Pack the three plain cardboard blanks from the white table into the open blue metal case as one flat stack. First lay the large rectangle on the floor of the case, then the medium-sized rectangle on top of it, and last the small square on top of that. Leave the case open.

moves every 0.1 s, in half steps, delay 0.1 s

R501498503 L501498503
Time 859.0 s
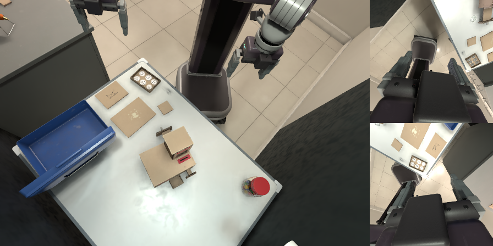C567 R464614363500600499400500498094e501511399 L567626342500600499400500498094e596520383

R504498500498494506500 L496498500496512500500
R509496493492484516500 L482496495490530503500
R515494489490478522500 L468494490483546504500
R520492488491478524497 L454490487481556505500
R523490485491478524500 L439486485479562505500
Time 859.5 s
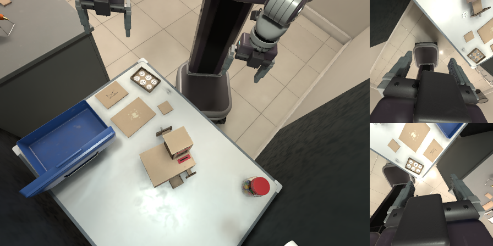C567 R465614361488599494402487487091e505509400 L562626340497600491403499524094e594520385

R524490483489476524490 L425482482477566504477
R526488482489476524500 L416480479477566504500
R529486479491478524490 L410478478476566506460
R532488478491478524500 L405478479476566506476
R532490478489476524490 L401478479478566507474
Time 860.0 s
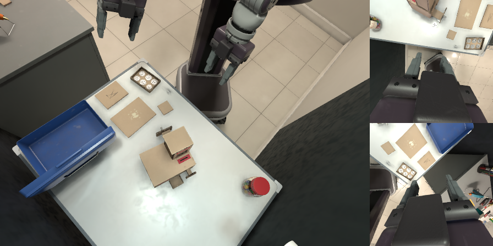C567 R472611355468593480412463469071e516506404 L540621335483596476435507576047e588522387

R531494480490476522500 L401480479478566507500
R529498481491478522497e529520524 L401482479476568506477
R525502484491478522500e518512509 L408488482478564507500e485526494
R523506485492478521500e510506497 L420492484480560507500e475538486
R520510486490480520500e502504488 L426496487481558505500
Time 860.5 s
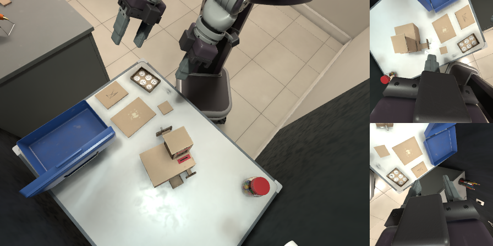C567 R479611349456582464431443456058e525511410 L514617329463589474489524597000e580530386

R521516484490478522500 L430504488479562505500
R519520484490478522500e501526485 L435508490478562507500
R514532491492484516500 L449514493480558507500
R511536494492490510500e490532470 L461520496483550506500
R507522498496494505500e491516477 L473530498490536505500
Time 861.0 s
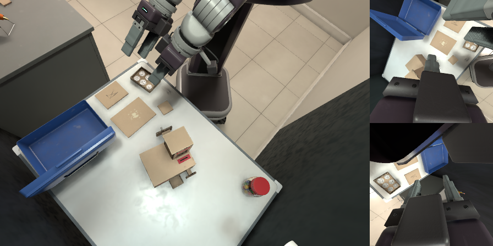C567 R484618346450570450450429450058e526516406 L496619326448584483539541582000e574545381

L484534498494520504500
L494522500497508503500
hold
hold
R502498501
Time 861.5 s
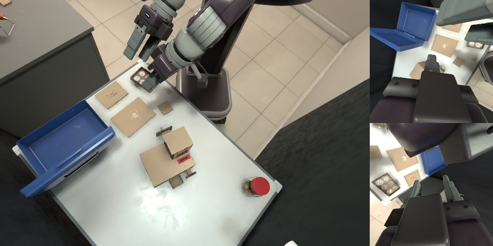C567 R484620345450569448452428450058e525518404 L493625326445582486549546574000e573554378

hold
hold
R503496503 L503496503
hold
L503496503
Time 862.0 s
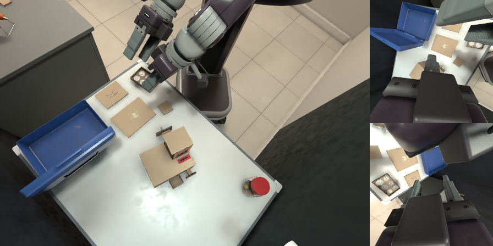C567 R484620345450569449452428450058e525518404 L493625326445582486549546574000e573554378

hold
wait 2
R504504501 L503504503
R504514501e500518500 L503516503e500520500
R502526501e499530502 L503528503e500534500
R501534503e499538502 L502534501e500542500
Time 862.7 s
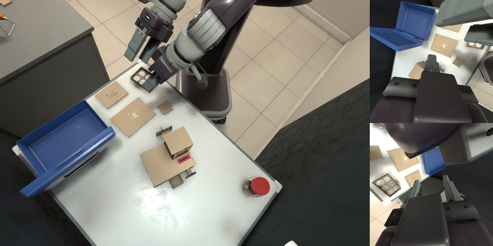C567 R484623345450569449452428450058e525520403 L493628326445582486549546574000e573556379

R501542503e498544499 L502540501e498546499
R501552503e498552495 L501552503e498552499
R501552503e498552495 L501552503e498552499
R502544501e499546497 L502544501e500548500
R503542503e500546500 L504542501e500546500
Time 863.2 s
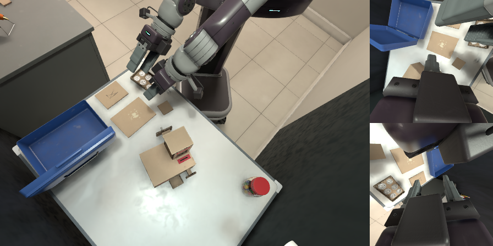C567 R484636345450569449452428450058e524532403 L493641326445582486549546574000e572568378

R503542503e500546500 L503540503e500546500
R501542503e500546500 L503540503e500546500
R502540501e500544500 L501540503e498546499
R502540501e500544500 L501542503e498546499
R503540503e500544500 L502542501e498544499
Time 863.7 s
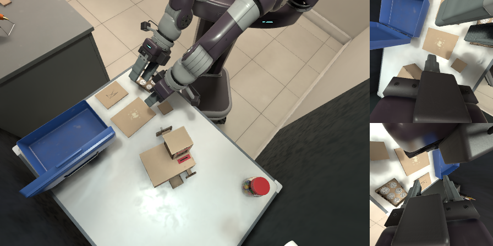C567 R484648345450569448452428450058e525544403 L493653326445582486549546574000e573581378

R503538503e498540499 L504536501e500540500
R502536501e498540499 L503534503e500540500
R502540501e500542500 L501540503e500544500
R501538503e500542500 L501540503e498544499
R501538503e500540500 L502538501e500542500
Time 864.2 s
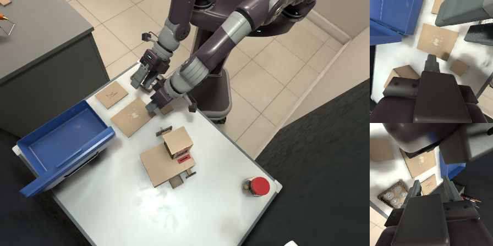C567 R484660345450569449452428450058e525556403 L493665326445582486549546574000e573592378

R502536501e500538500 L502534501e500540500
R502534501e500538500 L503534503e500540500
R502534501e499538502 L501534503e500540500
R501532503e501536503 L501532503e500538500
R501522503e502528505 L502524501e500530500
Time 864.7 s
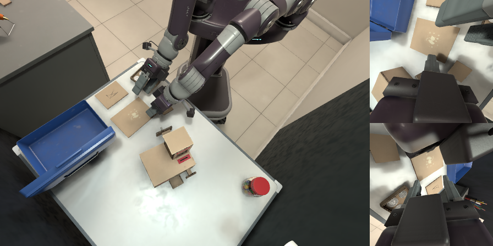C567 R484670345450569449452428450058e525566403 L493675326445582486549546574000e573603378

R501512503e500516504 L502512501e500518500
hold
L503498503
R504498501
hold
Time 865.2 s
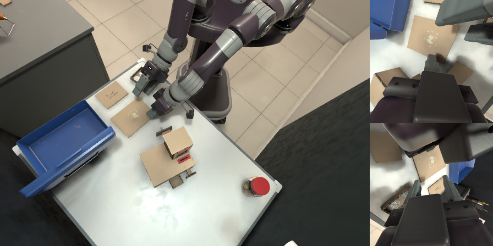C567 R484672345450569449452428450058e525570404 L493677326445582486549546574000e573606379

hold
L502506501
L503520499
L505528498
L504524500
L502518501
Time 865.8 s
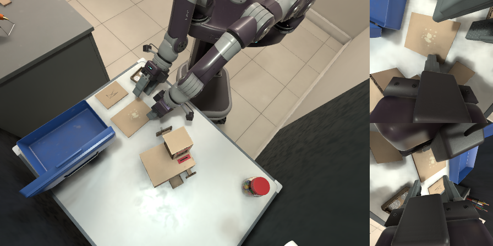C567 R484672345450569449452428450058e525570404 L493681325445582486549546574000e573609378

L501512503
L503512503
hold
L504512501
L506510500
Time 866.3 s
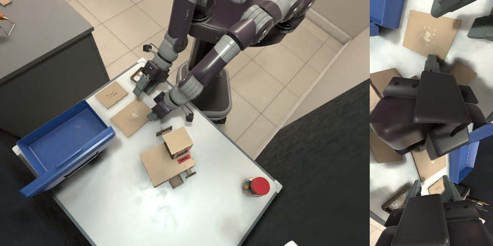C567 R485672345450569448452428450058e525570404 L493683325444582486549546574000e572611378

L507510498
L508510497
hold
L507510498
hold
